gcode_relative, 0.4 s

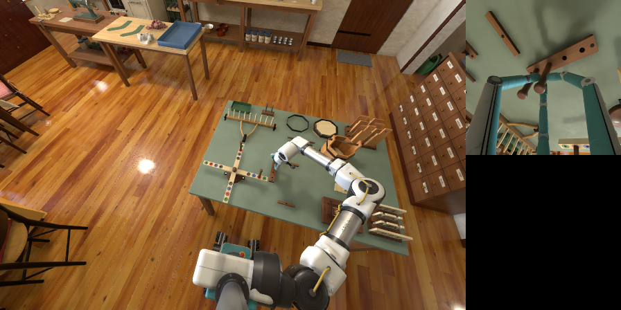R 655 -163 890, 30 2 -95, -41 91 -11, 10, tips 0 -12 199, 11 7 199, -8 5 199. Base. Camera 58 6 1907, 50 11 -86, 20 -98 0

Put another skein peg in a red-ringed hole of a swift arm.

G91 G1 X-0.5 Y-0.4 Z31.0 A0.0 B0.1 C0.5 S5.8
M100 (thumb) 0.0 3.9 -2.6
M100 (index) -5.1 -3.2 -3.6
M100 (middle) 4.6 -2.3 -3.1
